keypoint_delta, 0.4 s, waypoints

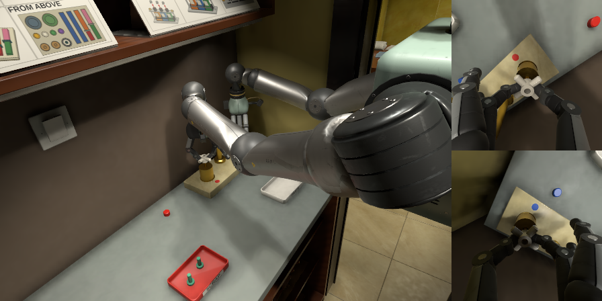R 11 538 1048, 1 100 0, -3 1 -100, 17, tips 0 -21 145, 23 78 144, 0 14 146, -23 79 145. L -128 537 867, 1 100 0, -99 1 -14, 19, tips 0 21 145, 23 -81 144, 0 -16 146, -23 -84 143. Base. Camera 664, -5 51 86, 100 9 0

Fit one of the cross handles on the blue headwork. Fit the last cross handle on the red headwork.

R500510500500501485501501515t500514495i500500500m500480491r500500500 L499510500515499501485500497t500495499i500500500m500509497r500495496 B500500500
